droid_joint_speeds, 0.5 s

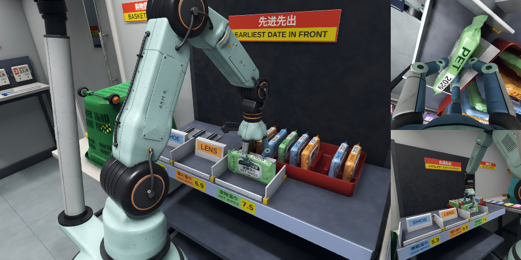R joints 7 11 116 0 44 -9, 386 -56 72, -3 -2 -100, 100 2 -3, 26, tips 0 -23 147, 16 10 146, -18 11 146. Torso joints 173. Base. Camera -287 -429 556, 66 62 -43, 65 -75 -8

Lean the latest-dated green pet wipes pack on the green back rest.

[0.02, -0.07, 0.10, 0.05, -0.11, -0.06, 0.67, 0.000, -0.019, 0.000, 0.020, 0.012, 0.002, -0.017, 0.010, 0.000, 0.000, 0.000, 0.000, 0.000]
